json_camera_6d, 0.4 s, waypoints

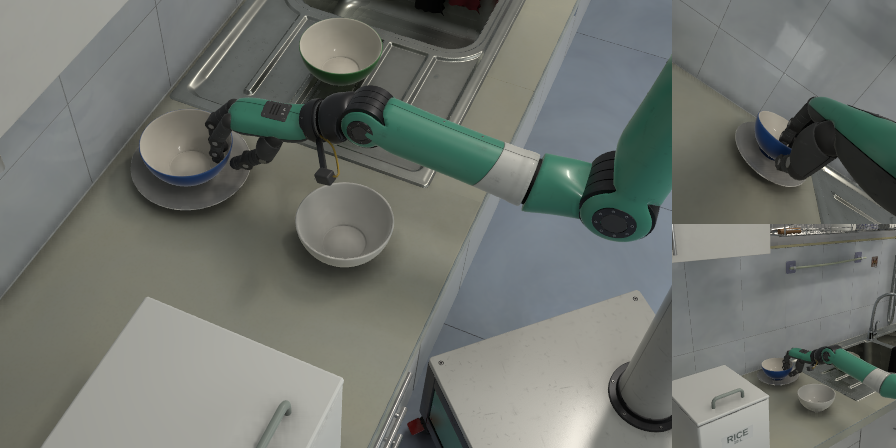R -171 -110 1481, -47 41 79, -82 -52 -22, 10, tips 22 43 153, 30 71 155, 6 75 155. Camera 1175, 1 -61 -79
{"arm": {"position": [-0.171, -0.110, 1.481], "rotation": [-0.322, 0.750, -0.578, -0.824, -0.523, -0.220], "gripper": 0.010, "thumb": [0.022, 0.043, 0.153], "index": [0.030, 0.071, 0.155], "middle": [0.006, 0.075, 0.155]}}

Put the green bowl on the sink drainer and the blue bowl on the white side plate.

{"arm": {"position": [-0.169, -0.117, 1.469], "rotation": [-0.322, 0.749, -0.578, -0.821, -0.525, -0.223], "gripper": 0.036, "thumb": [0.021, 0.026, 0.153], "index": [0.030, 0.087, 0.154], "middle": [0.006, 0.088, 0.154]}}
